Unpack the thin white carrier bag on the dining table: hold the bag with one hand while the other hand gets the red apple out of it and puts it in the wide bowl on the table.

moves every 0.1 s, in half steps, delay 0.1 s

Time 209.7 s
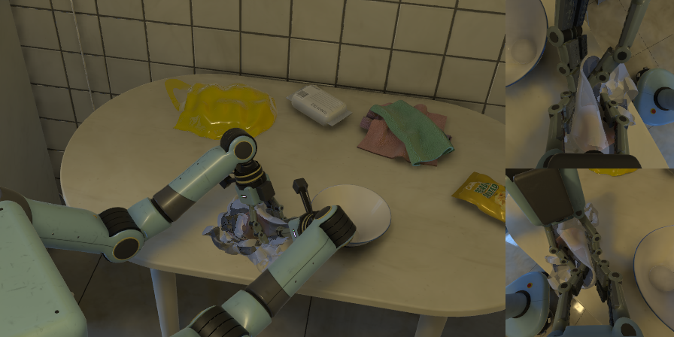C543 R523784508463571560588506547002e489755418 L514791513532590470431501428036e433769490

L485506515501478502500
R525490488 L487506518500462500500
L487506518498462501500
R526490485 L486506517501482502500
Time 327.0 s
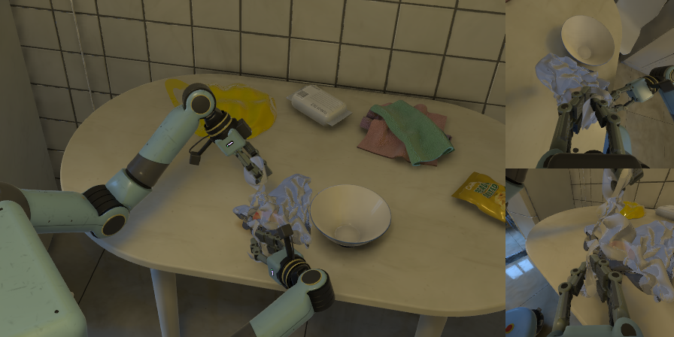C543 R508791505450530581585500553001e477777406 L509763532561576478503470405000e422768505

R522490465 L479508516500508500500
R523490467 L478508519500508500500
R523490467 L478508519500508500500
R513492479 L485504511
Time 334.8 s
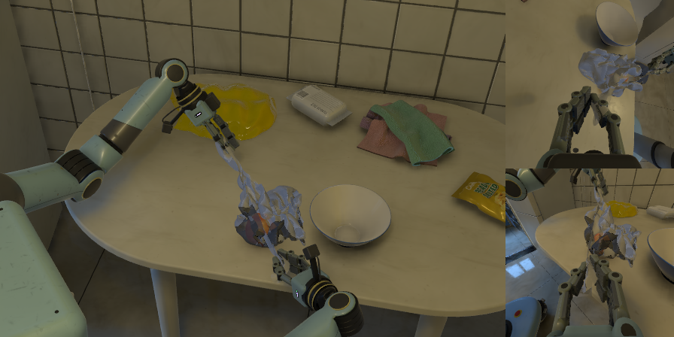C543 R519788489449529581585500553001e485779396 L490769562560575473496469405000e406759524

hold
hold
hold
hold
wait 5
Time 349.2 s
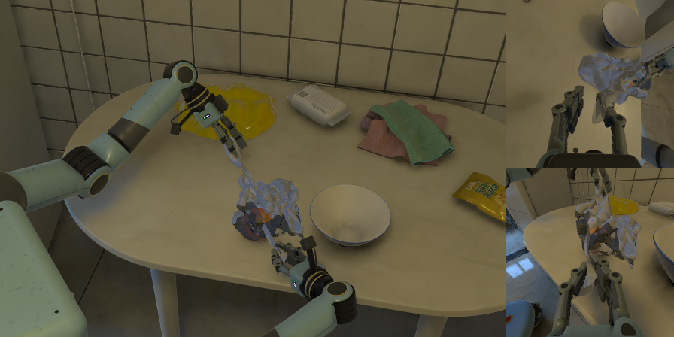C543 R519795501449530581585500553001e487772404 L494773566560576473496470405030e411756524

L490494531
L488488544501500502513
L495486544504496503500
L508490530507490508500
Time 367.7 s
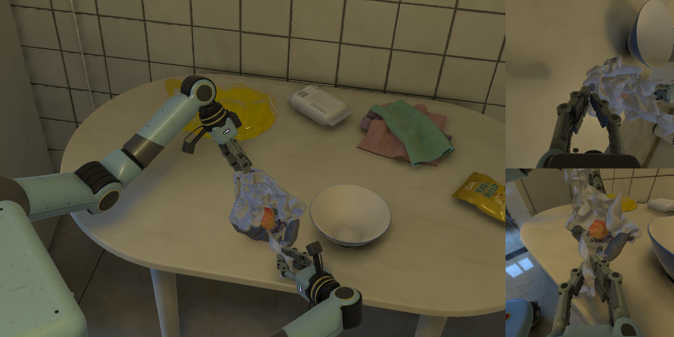C543 R522798501449530581585500553002e491768404 L498778556548585479542456421002e417760517

L488440486465506490500
L486444487467506491500
L491464491478504494500
L496486497
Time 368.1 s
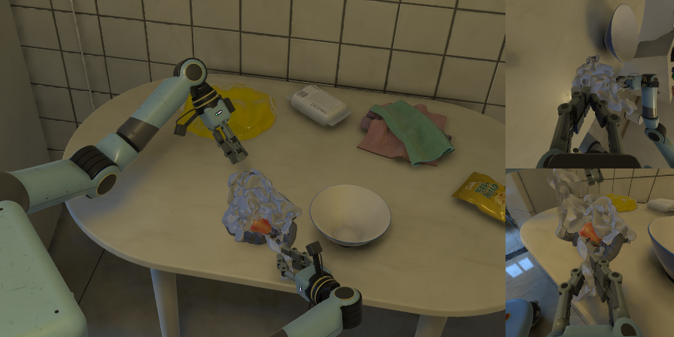C543 R522798501449529581585500553001e491768404 L495767553551574457536436432000e416753522

hold
hold
hold
hold
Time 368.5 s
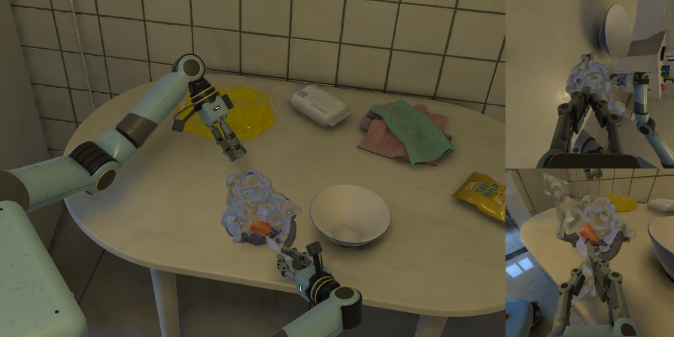C543 R522798501449529581585500553001e491768404 L495766553552572454535433435000e415752523

hold
hold
hold
hold
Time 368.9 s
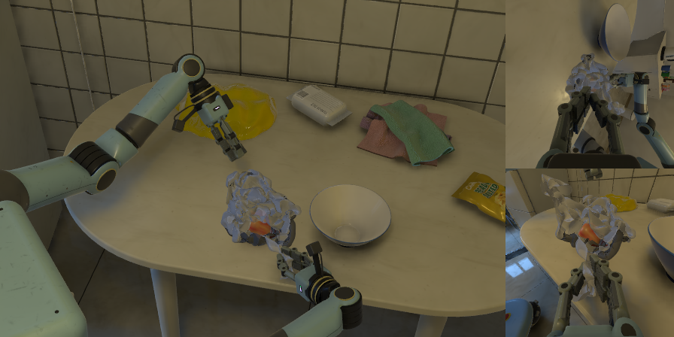C543 R522798501449529581585500553001e491768404 L495766553552572454535433435000e415752523

hold
hold
hold
hold
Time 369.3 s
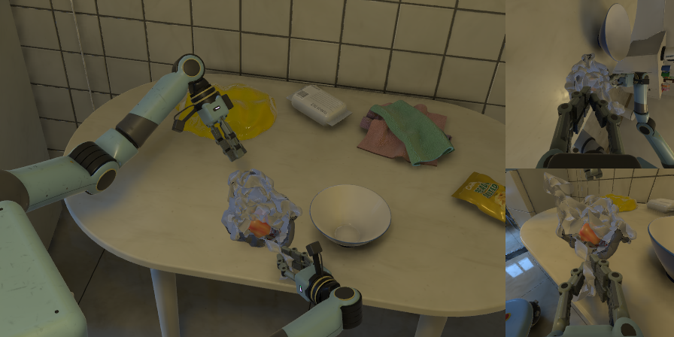C543 R522798501449529581585500553001e491768404 L495766553552572454535433435000e415752523

hold
hold
hold
hold
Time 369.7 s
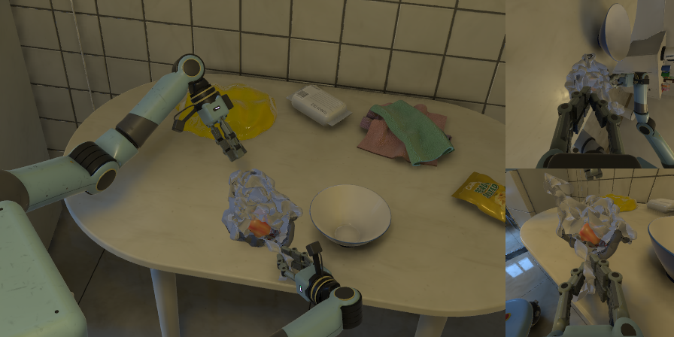C543 R522798501449529581585500553001e491768404 L495766553552572454535433435000e415752523

hold
hold
hold
hold
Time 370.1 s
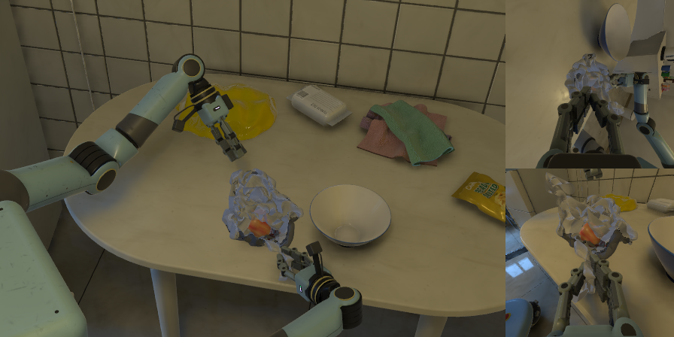C543 R522798501449529581585500553001e491768404 L495766553552572454535433435000e415752523

hold
hold
hold
hold
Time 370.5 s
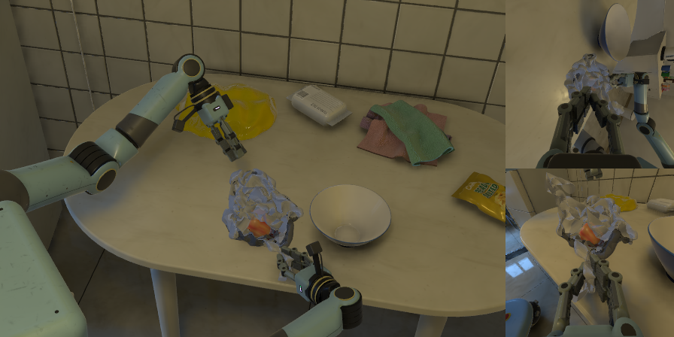C543 R522798501449529581585500553001e491768404 L495766553552572454535433435000e415752523

hold
hold
hold
hold
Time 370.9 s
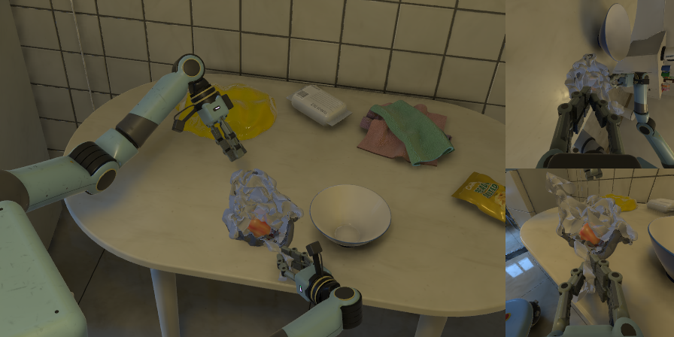C543 R522798501449529581585500553001e491768404 L495766553552572454535433435000e415752523

hold
hold
hold
hold
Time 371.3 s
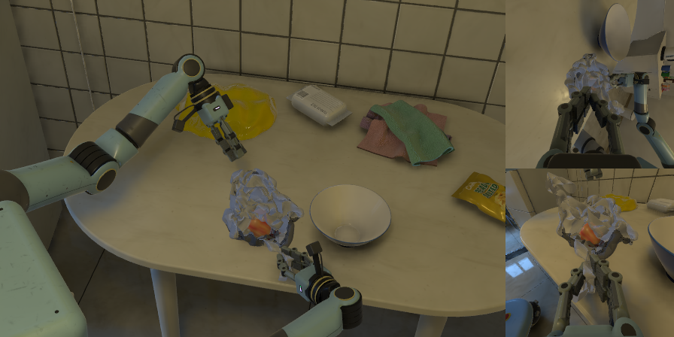C543 R522798501449529581585500553001e491768404 L495766553552572454535433435000e415752523

hold
hold
hold
hold
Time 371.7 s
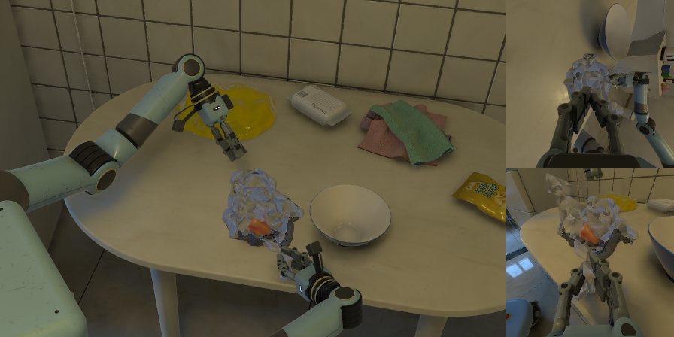C543 R522798501449529581585500553001e491768404 L495766553552572454535433435000e415752523

hold
hold
hold
hold
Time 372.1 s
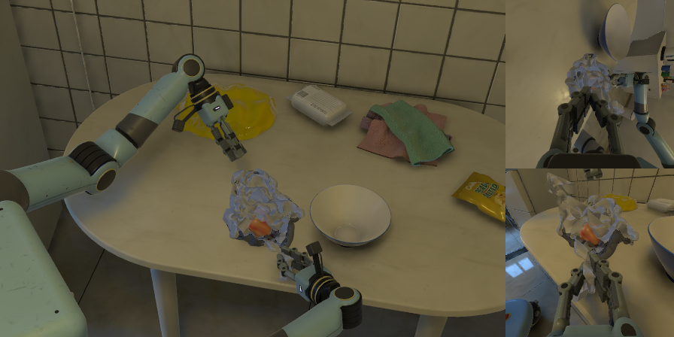C543 R522798501449529581585500553001e491768404 L495766553552572454535433435000e415752523

hold
hold
hold
hold
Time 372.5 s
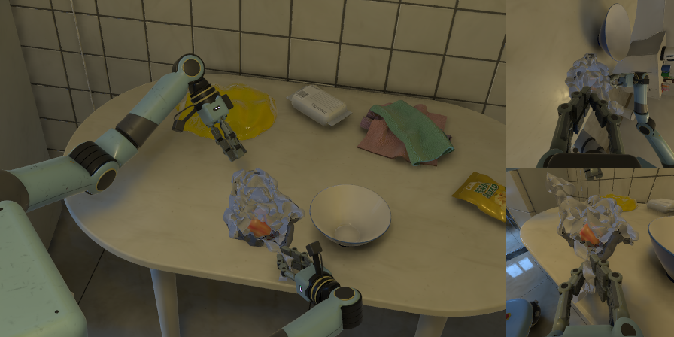C543 R522798501449529581585500553001e491768404 L495766553552572454535433435000e415752523

hold
hold
hold
hold
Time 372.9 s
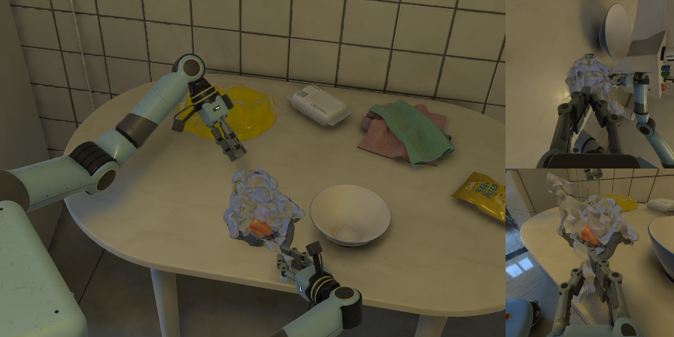C543 R522798501449529581585500553001e491768404 L495766553552572454535433435000e415752523

hold
hold
hold
hold
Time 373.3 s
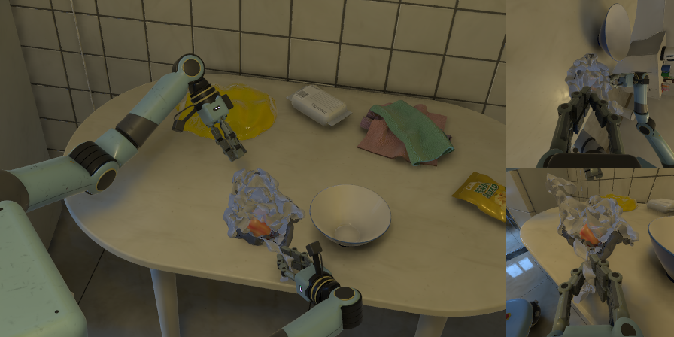C543 R522798501449529581585500553001e491768404 L495766553552572454535433435000e415752523

hold
L493504504492498498524
L489512509482496496540
L485516513477494497540
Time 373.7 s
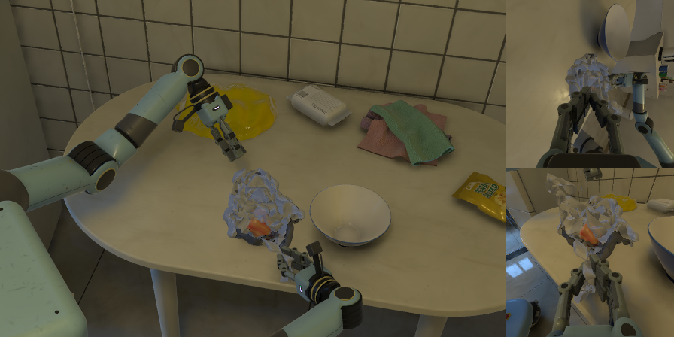C543 R522798501449529581585500553001e491768404 L494766554553570452535430437001e415752523

L487514514477494497540
L486514512477494497540
L489516509476494495540
L494518506479494496540
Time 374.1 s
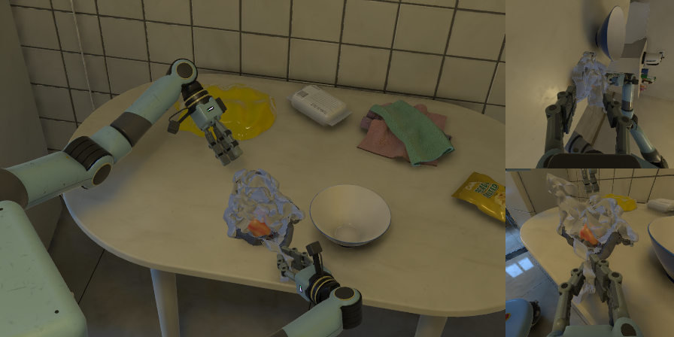C543 R522798501449529581585500553001e491768404 L491770556557560443535420451054e412751526

L500518500479494496539
L507520492485496497500
L513524486492498498500
L521528477
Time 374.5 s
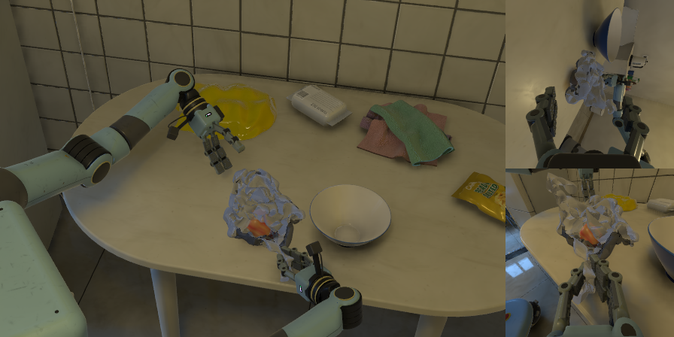C543 R522798501449530581585500553001e491768404 L492774556560550438534414464100e412750526

L527532471
L531534465
L534532463500498500494
L532528466
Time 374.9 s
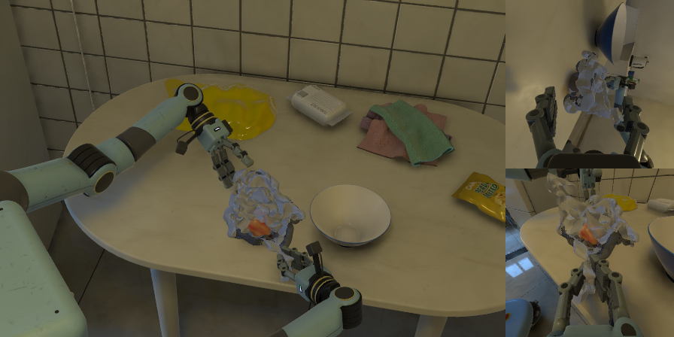C543 R522798501449530581585500553001e491768404 L498781550560550438534413464100e414754523

L526524472
L514512483500500500500
L505504493
hold
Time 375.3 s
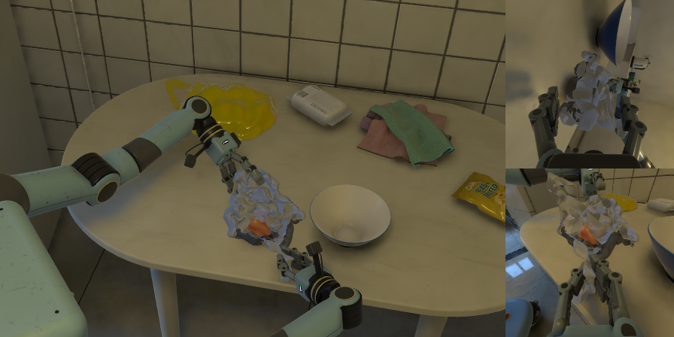C543 R522798501449530581585500553001e491768404 L502785545561550438535413464094e416757519

L500500500500500500481
hold
hold
hold
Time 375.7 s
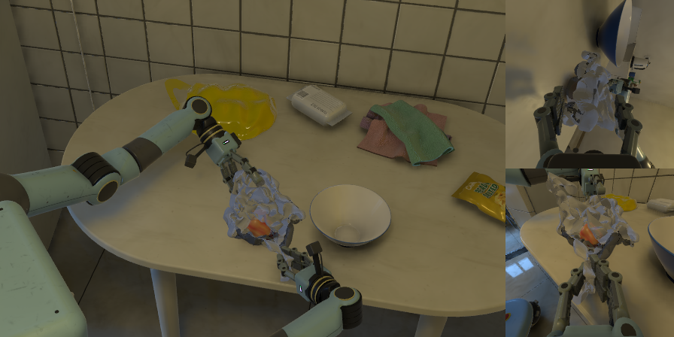C543 R522798501449529581585500553001e491768404 L503785545561550438535413464076e417757519

L497498499500500500481
hold
hold
hold
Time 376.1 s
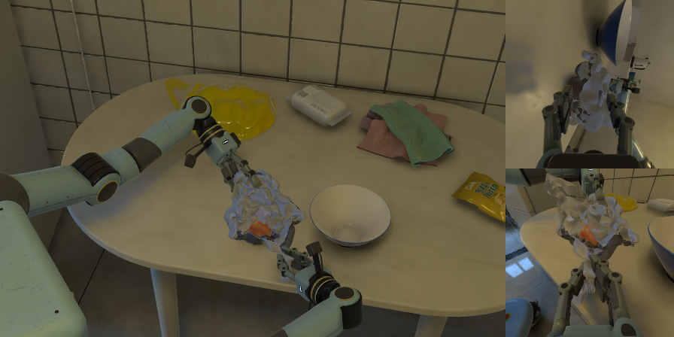C543 R522798501449530581585500553001e491768404 L502785545561550438535413464056e416757519

L500498500500500500482
hold
hold
L499500498500500500497
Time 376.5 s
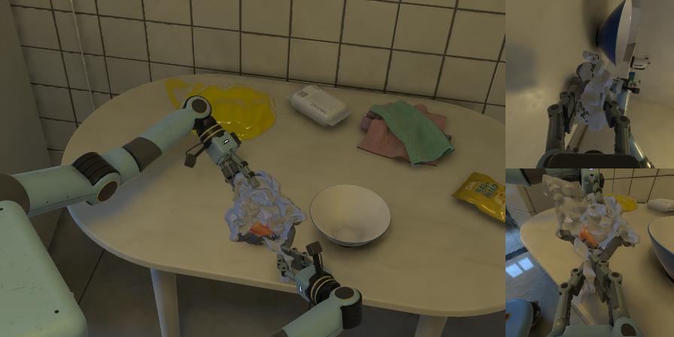C543 R522798501449530581585500553001e491768404 L502785545561550438535413464038e416757520

hold
hold
L500498500500500500490
L500498500500500500490
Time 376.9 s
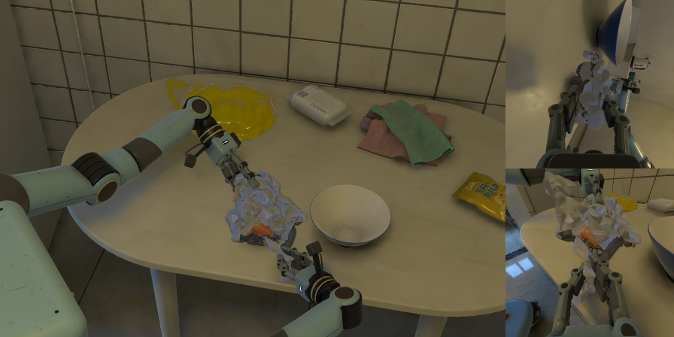C543 R522798501449529581585500553001e491768404 L502785545561550438535413464035e416757519

L499498498500500500490
L499498498500500500490
hold
hold
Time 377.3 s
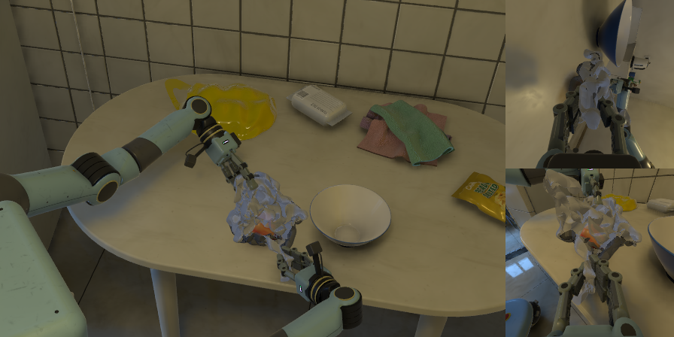C543 R522798501449529581585500553001e491768404 L502785545560550438535413464018e416757519

L500500500500500500491
L500498500500500500491
L499498498500500500493
L499498498500500500494
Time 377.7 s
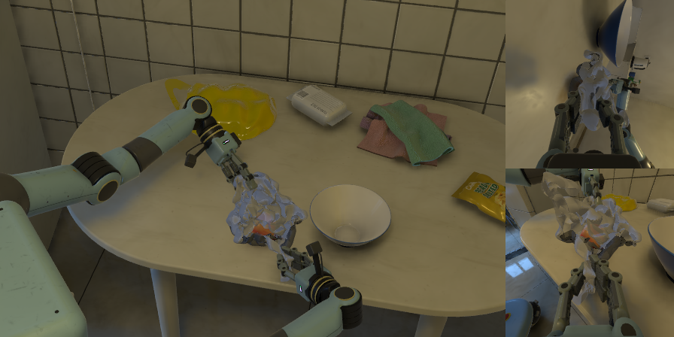C543 R522798501449529581585500553001e491768404 L502785545560550438535413464012e417757520

L499500498500500500495
L500498500500500500495
L500498500500500500495
hold
